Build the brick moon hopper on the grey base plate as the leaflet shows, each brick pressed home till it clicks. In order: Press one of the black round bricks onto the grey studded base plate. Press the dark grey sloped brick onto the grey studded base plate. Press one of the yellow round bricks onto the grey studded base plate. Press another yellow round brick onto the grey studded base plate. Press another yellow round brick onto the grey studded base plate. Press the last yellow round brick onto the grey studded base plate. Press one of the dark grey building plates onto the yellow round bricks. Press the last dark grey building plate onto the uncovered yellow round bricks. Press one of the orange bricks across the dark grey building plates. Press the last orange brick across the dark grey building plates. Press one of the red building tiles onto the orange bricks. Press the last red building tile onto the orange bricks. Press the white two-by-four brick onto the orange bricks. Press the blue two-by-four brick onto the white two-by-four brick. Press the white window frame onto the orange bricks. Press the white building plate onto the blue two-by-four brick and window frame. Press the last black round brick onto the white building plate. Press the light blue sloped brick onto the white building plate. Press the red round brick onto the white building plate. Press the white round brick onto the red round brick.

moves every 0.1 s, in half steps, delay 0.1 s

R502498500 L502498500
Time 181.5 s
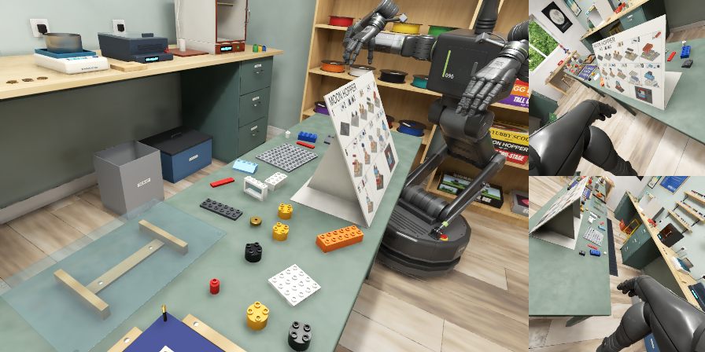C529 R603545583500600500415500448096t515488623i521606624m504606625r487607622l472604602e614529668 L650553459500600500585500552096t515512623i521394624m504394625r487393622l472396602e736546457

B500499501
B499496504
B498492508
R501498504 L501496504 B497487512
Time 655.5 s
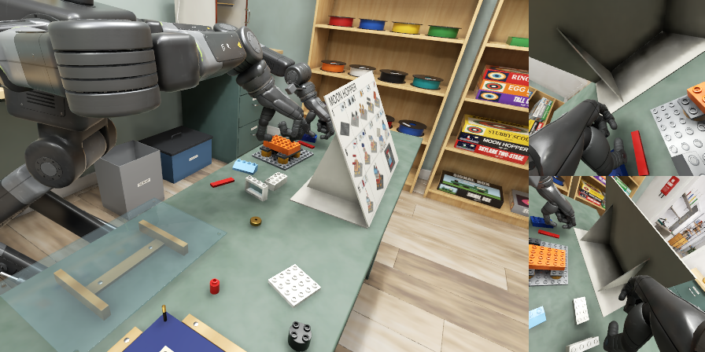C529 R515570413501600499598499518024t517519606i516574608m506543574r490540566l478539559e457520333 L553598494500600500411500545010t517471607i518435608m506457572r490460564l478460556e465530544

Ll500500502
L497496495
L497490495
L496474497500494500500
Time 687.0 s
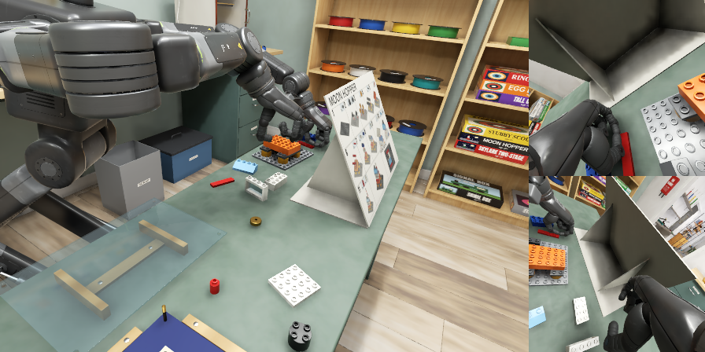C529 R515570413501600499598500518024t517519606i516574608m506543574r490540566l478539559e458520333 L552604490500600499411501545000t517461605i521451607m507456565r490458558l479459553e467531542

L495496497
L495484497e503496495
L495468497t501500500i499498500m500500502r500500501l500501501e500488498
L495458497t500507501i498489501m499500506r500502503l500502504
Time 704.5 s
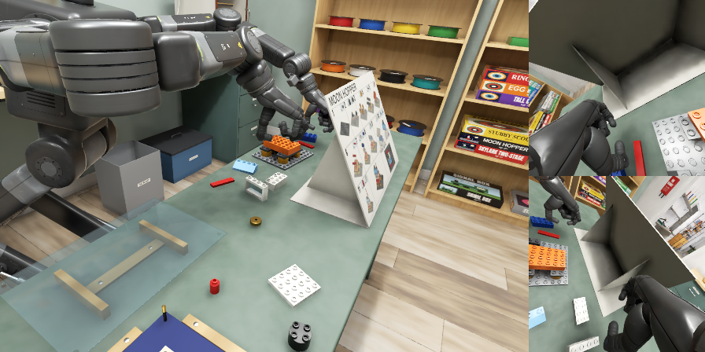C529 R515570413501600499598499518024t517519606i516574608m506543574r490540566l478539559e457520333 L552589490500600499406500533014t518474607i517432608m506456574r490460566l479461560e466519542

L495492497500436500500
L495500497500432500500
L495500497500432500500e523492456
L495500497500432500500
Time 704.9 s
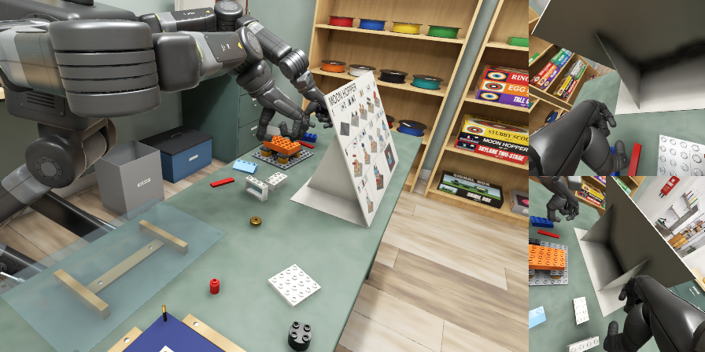C529 R515570413501600499598500518024t517519606i516574608m506543574r490540566l478539559e457520333 L552587490500600500401500490014t518474607i517432608m506456574r490460566l479461560e468514537

L495500497500432500500
L496500497500434500500
L495502497502436500500e526512440
L495502497502444500500
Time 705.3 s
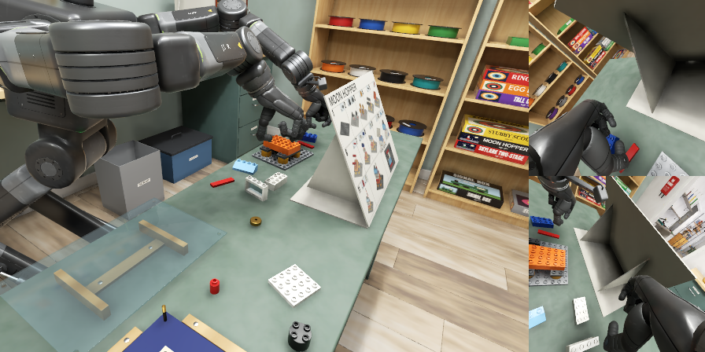C529 R515570413501600499598499518024t517519606i516574608m506543574r490540566l478539559e458520333 L551587490501600500416500446014t518474607i517432608m506456574r490460566l479461560e472512528

L495502497500458500500
L496510499500476500500
L496518499500488500500
L496520499
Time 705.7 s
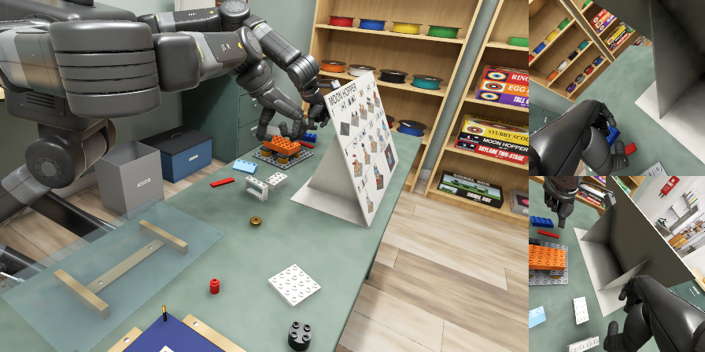C529 R515570413501600499598499518024t517519606i516574608m506543574r490540566l478539559e458520333 L551588490501600500433500426014t518474607i517432608m506456574r490460566l479461560e475513520

L496516497
L498510498
hold
hold
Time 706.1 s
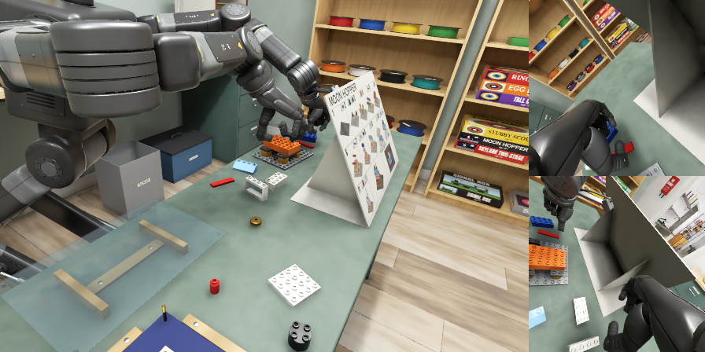C529 R515570413501600499598500518024t517519606i516574608m506543574r490540566l478539559e458520333 L551591490500600500433500425014t518474607i517432608m506456574r490460566l479461560e476515519

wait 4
L496492497t500495500i500505500
L496484499500502500500
L494464499500510500500i501505500
L492452500500520500500t500498500i501505500e488474522
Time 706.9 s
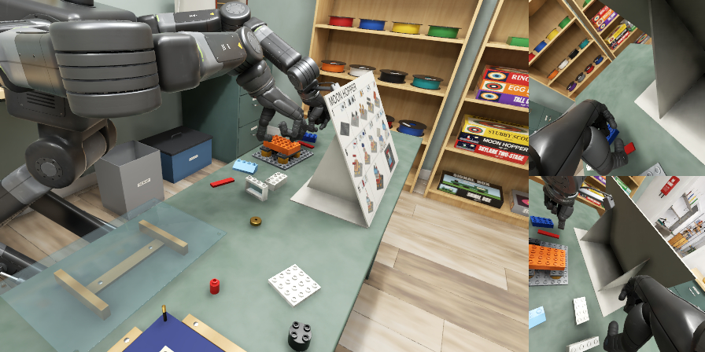C529 R515570413501600499598500518024t517519606i516574608m506543574r490540566l478539559e458520333 L551589490500600500432500426008t518470607i518436608m506456574r490460566l479461560e475514519

L489454502500536500500i501505500
L487468504500550500500t500498500i500505500
L485486505500562500500t500497500i500505500
L485494505500566500500t500497500i500505500
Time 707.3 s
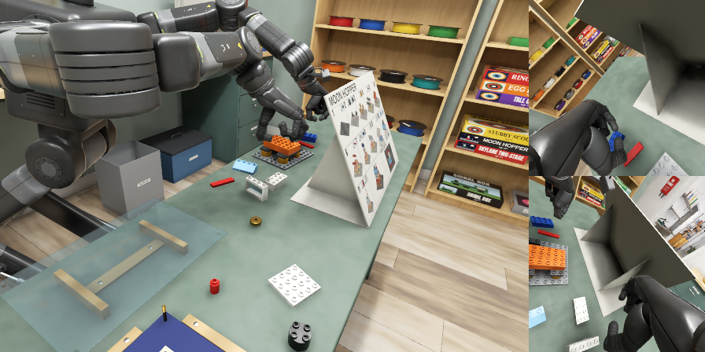C529 R515570413501600499598499518024t517519606i516574608m506543574r490540566l478539559e458520333 L550581491500600500415500447003t518467607i518442608m506456574r490460566l479461560e471508527

L483500505500568500500t500497500i501505500e472510560
L483500503500568500500t500497499i501505499
L483500503500568500500t500497499
L485500505500566500500t500497500
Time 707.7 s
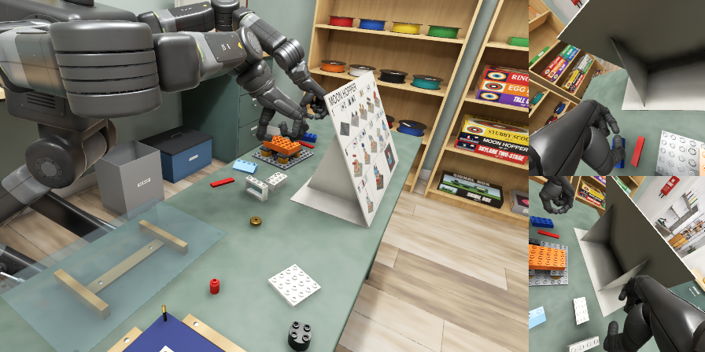C529 R515570413501600499598499518024t517519606i516574608m506543574r490540566l478539559e458520333 L547581492500600500400500492000t518464606i519447608m506456574r490460566l479461560e465508539

L485502505500566500500t500497500
L485504505500560500500t500496500i500501500
L487514502500548500500t500496500e495528515
L490528500500534500500t500500499
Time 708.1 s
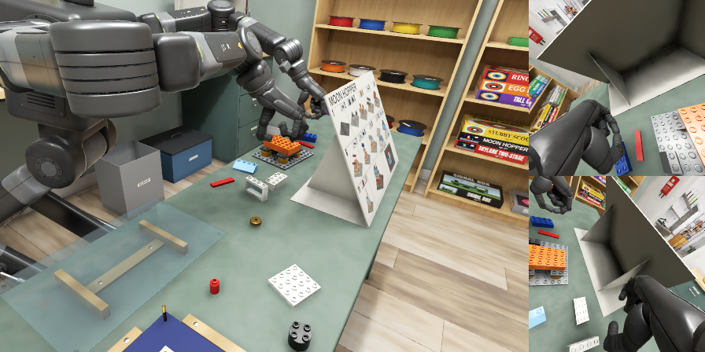C529 R515570413501600499598500518024t517519606i516574608m506543574r490540566l478539559e458520333 L544581493500600500406500535000t518460607i519448608m506456574r490460566l479461560e460513548

L490548498500518500500t500498498i500503498m500500498r500500498l500500499
L492558498m500500497r500500497l500500497
L495550497m500500497r500500497
L495532497m500500497r500500497l501500497
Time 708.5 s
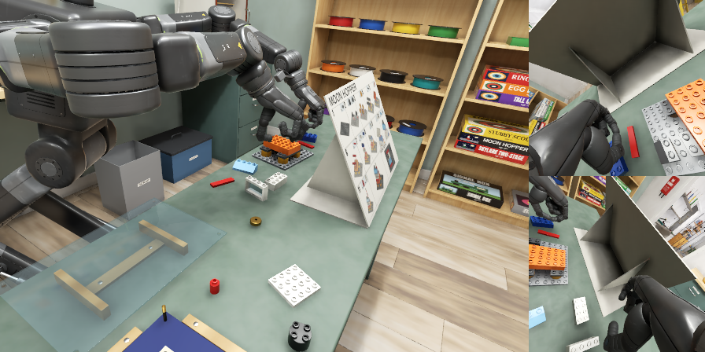C529 R515570413501600499598500518024t517519606i516574608m506543574r490540566l478539559e458520333 L544590494500600500411500545000t517460606i519449607m506456572r490460564l478461558e460518549

L496514497m500500497r500499498l501499498
Lr500499498
Ll500499499
hold
hold
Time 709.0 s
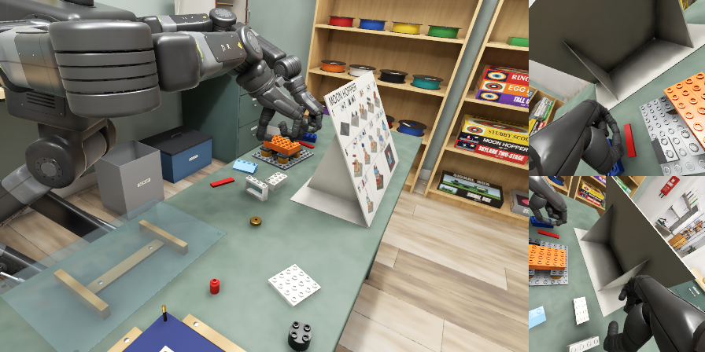C529 R515570413501600499598500518024t517519606i516574608m506543574r490540566l478539559e458520333 L544593494500600500411500545000t517460606i519449607m506456568r490459561l479460555e461520548

Lm500500499
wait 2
L495514497
L496528497
L496540497
L496542497
L495538497e510524490
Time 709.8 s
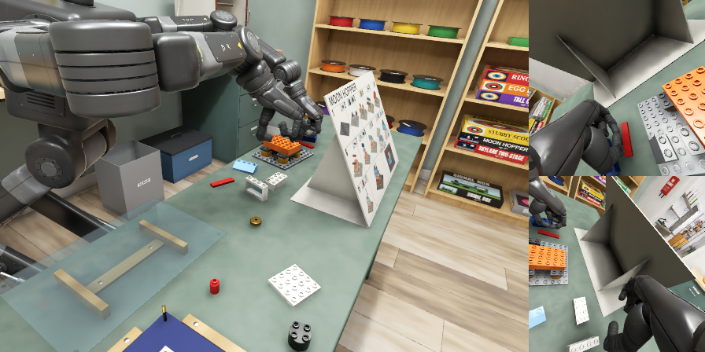C529 R515570413501600499598500518024t517519606i516574608m506543574r490540566l478539559e458520333 L544598494500600500411500545000t517460606i519449607m506456568r490459561l479460555e462522548

L495530497t500498499e508522491
L495520497e508518491
L495518497e508518491
L501512496t501499499
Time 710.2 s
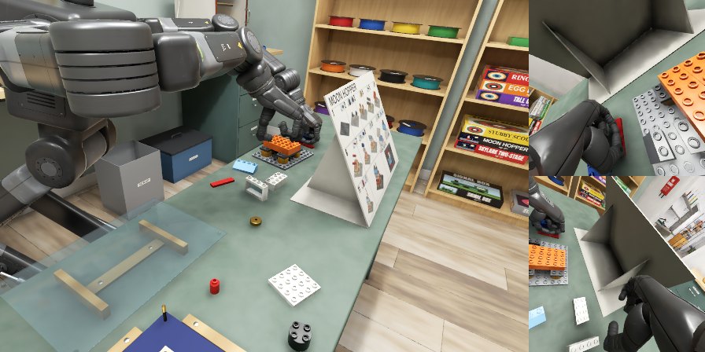C529 R515570413501600499598499518024t517519606i516574608m506543574r490540566l478539559e457520333 L544604494500600500411500545000t517460606i519449607m506456568r490459561l479460555e463524547

L509510498t501497499
L525510497t501496499i501502500m500500499r500499498l500500499
L537510497i500503500m500500498l500500498
L533510496m500499498r500499498
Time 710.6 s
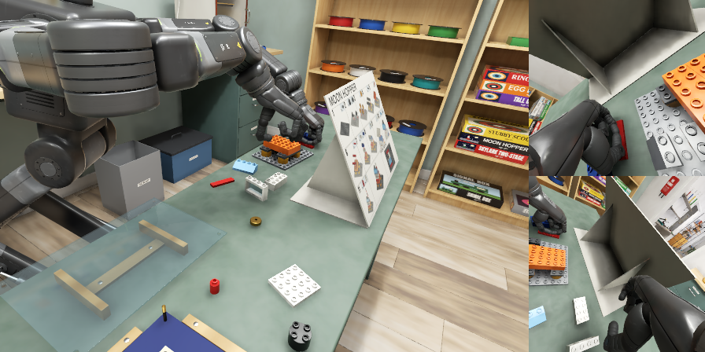C529 R515570413501600499598499518024t517519606i516574608m506543574r490540566l478539559e458520333 L547604493500600499411501545000t518461605i520450606m506456568r490459560l479460555e464526545

L519510496m500499498r500499498
L509500496i501503498l500499499
L498498498t501495498m500500499
L495488497
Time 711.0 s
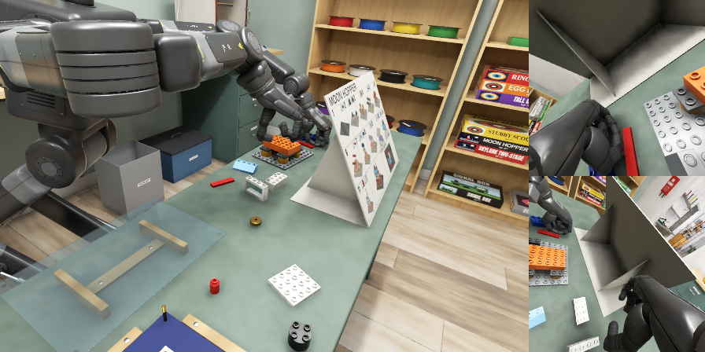C529 R515570413501600499598500518024t517519606i516574608m506543574r490540566l478539559e458520333 L553606493500600500411500545000t518461606i519450607m506455565r490458558l478459553e467528541

L495476497
L496462497t500500499i499498499m500501502r500501502l501501501
L496458497t500507501i499489501m500500506r500502504l501503503e500490498
L495470497500502500500t500512501i498484500m500500506r500502507l501503505e503494496
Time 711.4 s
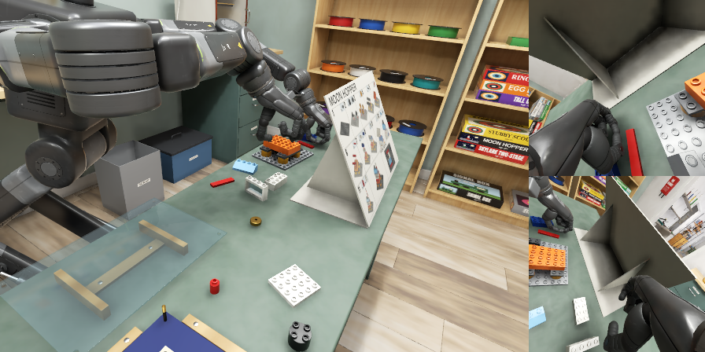C529 R515570413501600499598499518024t517519606i516574608m506543574r490540566l478539559e457520333 L553602493500600500411500545000t518460606i520449607m506456565r490458558l478459552e466527542

L495488497t500512501m500500502l500501506e503508496
Lm500501505r500500504l500499503e505516495
Ll500500501
Li499499500l500500501
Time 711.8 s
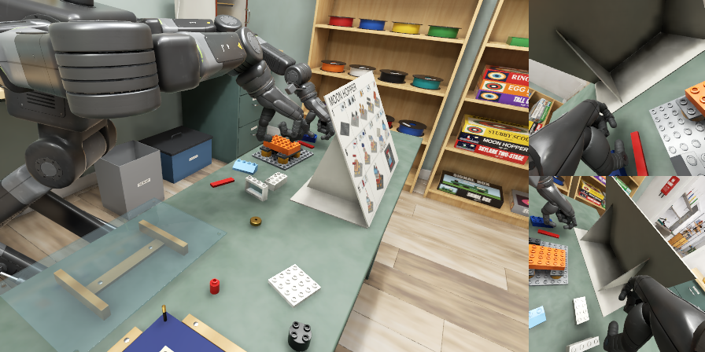C529 R515570413501600499598500518024t517519606i516574608m506543574r490540566l478539559e458520333 L553598493500600500411500546013t518472607i518433607m506456571r490460565l479461559e466524542

L495496497
L495490497
L495474497500494500500
L496456497500486500500
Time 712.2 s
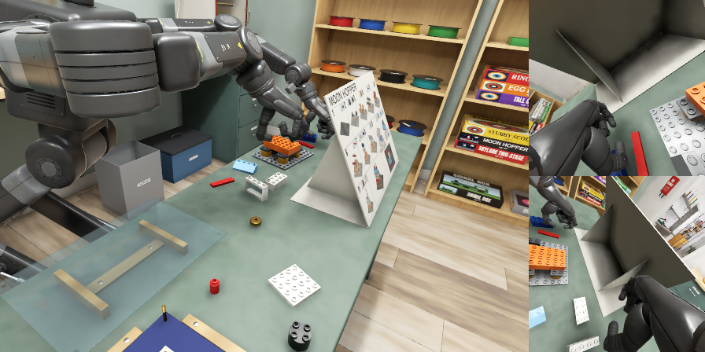C529 R515570413501600499598499518024t517519606i516574608m506543574r490540566l478539559e458520333 L553597493500600500411500546014t518473607i517433607m506457575r490460566l478461559e466524542

L496450497500472498500
L495460497502456500500
L493476496502442500500e512462472
L495490497500436500500
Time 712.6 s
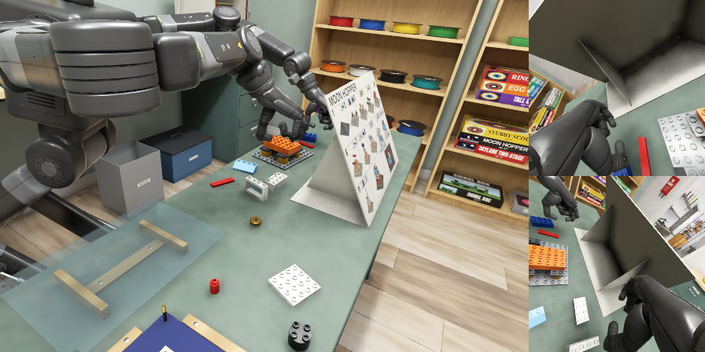C529 R515570413501600499598499518024t517519606i516574608m506543574r490540566l478539559e457520333 L553589494500600500404500529014t518473607i517432607m506457575r490460566l478461560e465517542

L495498497500432500500
L495500497500432500500e523510464
L495500497500432500500
L495502497500432500500
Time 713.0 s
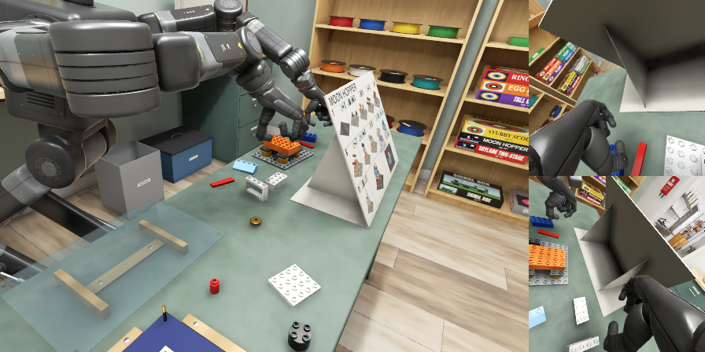C529 R515570413501600499598500518024t517519606i516574608m506543574r490540566l478539559e458520333 L552587493500600500401500484014t518473607i517432607m506457575r490460566l478461560e468512536

L496502497500434500500
L496500497502436500500
L495502497502444500500
L495502497500458500500
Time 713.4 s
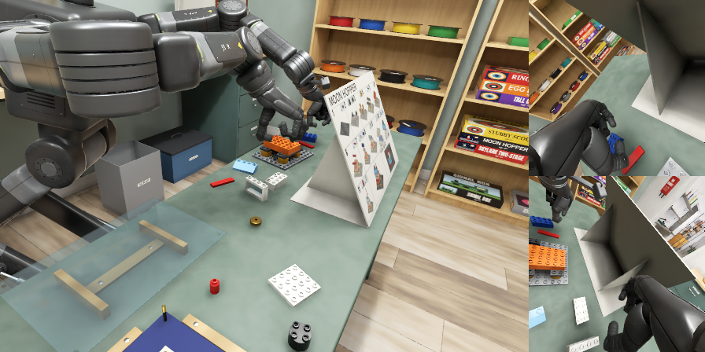C529 R515570413501600499598500518024t517519606i516574608m506543574r490540566l478539559e458520333 L552587494500600500419500441014t518473607i517432607m506457575r490460566l478461560e472513527

L496508499500474500500
L496518499
L496522499
L496518497500500500500
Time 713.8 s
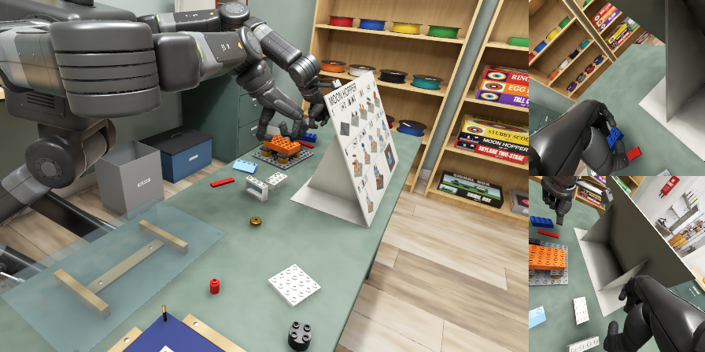C529 R515570413501600499598499518024t517519606i516574608m506543574r490540566l478539559e458520333 L552589493500600500433500426014t518473607i517432607m506457575r490460566l478461560e475515522

L498508498
L496504497
hold
hold
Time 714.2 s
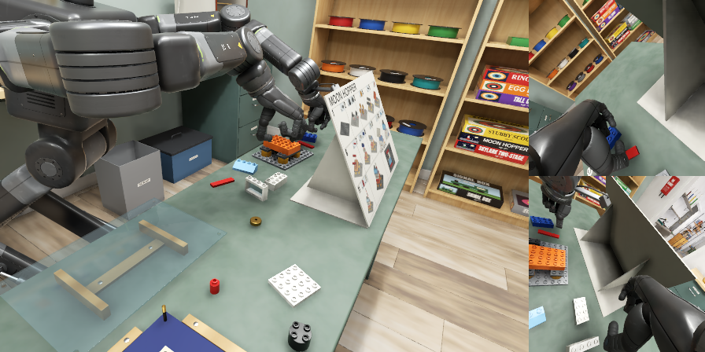C529 R515570413501600499598499518024t517519606i516574608m506543574r490540566l478539559e458520333 L552591493500600500433500426014t518473607i517432607m506457575r490460566l478461560e475516521

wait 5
L496492499t500495499i501505500e501498494
L496482499500502500500e501494496
L495464497500510500500
L493452496500520500500t500498500i500505500
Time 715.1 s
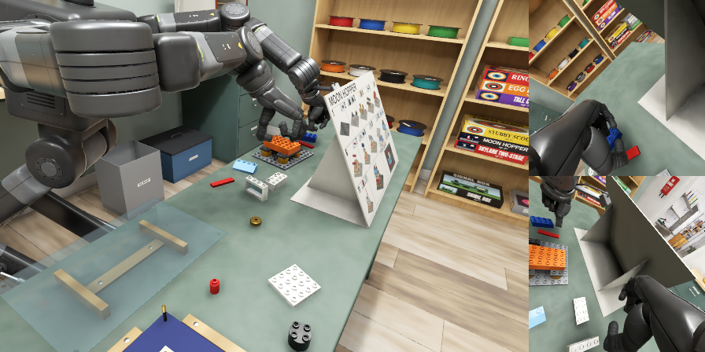C529 R515570413501600499598500518024t517519606i516574608m506543574r490540566l478539559e458520333 L552590493500600500433500426009t518470606i518436607m506457575r490460566l478461560e475514521

L490456498500536500500
L488468500500552500500t500499500i500505500
L484486501500562500500t500498500i501505500e474498558
L482494500500566500500t500497500i501505500e472502558
